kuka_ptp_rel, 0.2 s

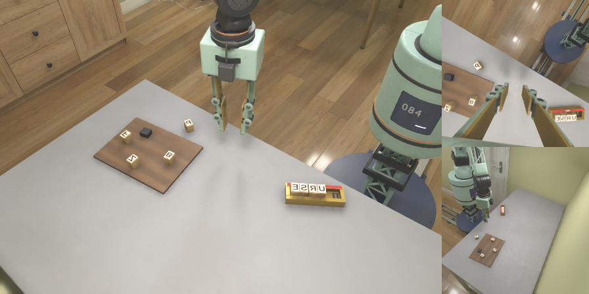R joints 31 35 117 2 28 -55, 599 -341 109, 0 2 -100, -38 92 1, 41. Torso joints 157. Base. Camera 1120 47 730, -52 -43 -74, -62 78 -2

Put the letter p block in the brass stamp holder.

PTP_REL {A1 2.44, A2 1.06, A3 -2.80, A4 -0.63, A5 1.85, A6 13.23}
